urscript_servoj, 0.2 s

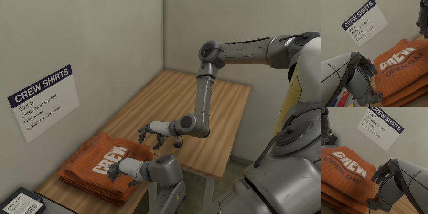R joints 66 39 -115 113 -9 -81 128, 581 -76 135, 37 2 -93, 93 4 38, 48, tips 13 19 134, 25 83 135, 6 83 135, -11 84 131. L joints 40 44 -86 114 -18 -80 104, 572 126 135, 38 2 -93, -93 -4 -38, 48, tips 13 -19 134, 24 -83 136, 6 -83 135, -11 -83 131. Torso joints 855. Base. Camera 190 588 854, 37 -74 -56, -90 -45 0
servoj([1.1481, 0.6781, -2.0118, 1.9637, -0.1597, -1.4072, 2.2274]) # right
rq_move(137) # right
set_thumb([0.013, 0.019, 0.134]) # right
set_index([0.025, 0.083, 0.135]) # right
set_middle([0.006, 0.083, 0.135]) # right
set_ring([-0.011, 0.084, 0.131]) # right
servoj([0.6930, 0.7612, -1.5094, 1.9888, -0.3201, -1.3979, 1.8147]) # left
rq_move(136) # left
set_thumb([0.013, -0.019, 0.134]) # left
set_index([0.024, -0.083, 0.136]) # left
set_middle([0.006, -0.083, 0.135]) # left
set_ring([-0.011, -0.083, 0.131]) # left
set_torso([0.855])
set_base([0.000, 0.000, 0.0000])

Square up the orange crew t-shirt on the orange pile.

servoj([1.1192, 0.6604, -2.0246, 1.9381, -0.2301, -1.4489, 2.2453]) # right
rq_move(135) # right
set_thumb([0.013, 0.018, 0.134]) # right
set_index([0.025, 0.084, 0.135]) # right
set_middle([0.006, 0.084, 0.135]) # right
servoj([0.6665, 0.7473, -1.5240, 1.9613, -0.4154, -1.4032, 1.8465]) # left
rq_move(135) # left
set_index([0.024, -0.084, 0.136]) # left
set_middle([0.006, -0.084, 0.135]) # left
set_base([0.000, 0.000, 0.0005])
